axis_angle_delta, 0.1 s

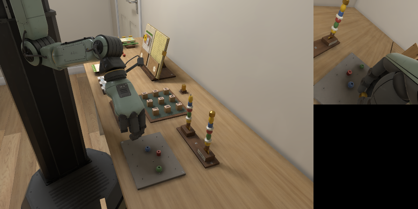R 510 92 72, 0 0 -100, 97 -25 0, 6, tips 20 43 148, 31 68 150, 8 68 150, -14 49 72. Camera 979 -216 528, -64 55 -54, 65 76 0

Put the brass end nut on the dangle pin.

position: 1.6 2.0 1.9; rotation: 0.00 0.00 1.00 9.0; gripper: 0.0; thumb: 0.1 0.8 -0.2; index: -0.1 -0.5 -0.1; middle: 0.0 -0.3 -0.2; ring: 0.0 0.1 -0.3
